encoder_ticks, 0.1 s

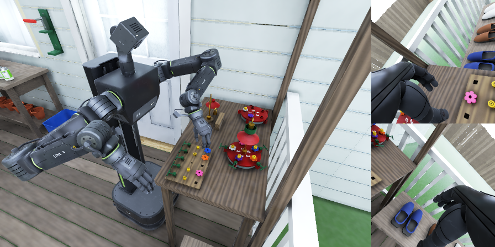R joints 140 98 -113 125 88 -81 19, 402 -381 248, 0 0 -100, 99 17 0, 81, tips 13 -10 103, 18 89 104, 3 90 105, -11 90 102, -24 88 86. L joints 110 19 -105 114 64 -62 79, 472 -59 175, 5 -1 -100, -89 45 -5, 41, tips 13 -12 105, 20 -66 106, 6 -66 105, -8 -34 55, -18 -33 50. Torso joints 677. Base. Camera 711 -630 774, -38 68 -62, 88 48 0
3646,3163,758,3472,3051,1131,2268,81,13,-10,103,18,89,104,3,90,105,-11,90,102,-24,88,86,3303,2264,853,3341,2776,1339,2947,41,13,-12,105,20,-66,106,6,-66,105,-8,-34,55,-18,-33,50,677,0,0,2048

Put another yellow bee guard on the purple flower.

3646,3163,758,3472,3052,1130,2268,81,13,-10,103,18,89,104,3,90,105,-11,90,102,-24,88,86,3234,2168,832,3294,2692,1349,3002,41,13,-13,105,20,-65,106,6,-65,105,-8,-34,55,-18,-33,50,676,0,0,2048
